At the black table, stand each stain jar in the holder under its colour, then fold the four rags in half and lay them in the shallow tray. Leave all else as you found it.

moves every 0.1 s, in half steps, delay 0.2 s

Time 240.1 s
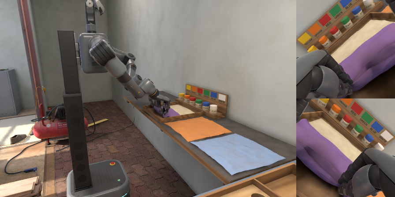C514 R525591530509600504591490541000t516537625i524551625m506550625r487542557e452499457 L509593572510599504404510472000t516461625i524448625m506449624r487458557e461514646

R511486506 L511486504
R516480509500500496500 L517480507500500496500
R520476509 L520478509500500496500
R520476509502500496500 L520476509502500496500
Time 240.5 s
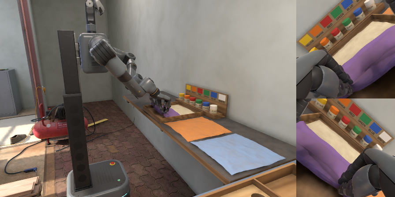C514 R527589531510599504591489540000t516537625i524551625m506550625r486543556e452499457 L511590573511599504405511473000t516461625i524448625m506449624r486457556e461514647

R520474509502500496500 L520476509502500496500
R520474509500500496500t503525490 L520476509500500496500e506480506
R520476509500500496500 L520476509500500496500
R519476508502500496500 L519474508502500496500
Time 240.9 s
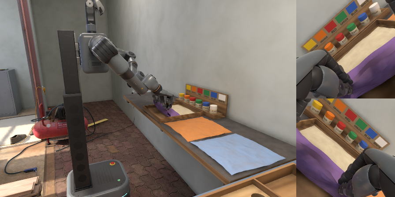C514 R531583533513599505590486540000t516537625i524551625m506550625r486543556e454497458 L516585575514599505405515473000t516461625i524448625m506449624r486457556e462511648

R519476506502500496500 L517472507502500496500
R519476506 L517472507
R519474506501500498500 L518474505502500496500
R519474508500500496500 L519474506
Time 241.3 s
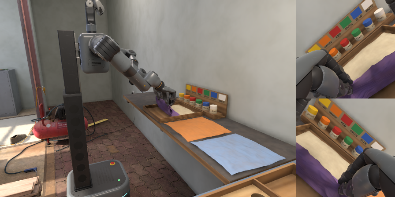C514 R536578534516599506590483540000t516537625i524551625m506550625r486543556e456495458 L520579576517598506405518473000t516461625i524448625m506449624r486457556e463507649

R519476508 L521476507500500496500
R521478507502500496500 L520482509500500496500
R523478508502502496500 L523486508502502496500
R524482506 L527488508e504482502
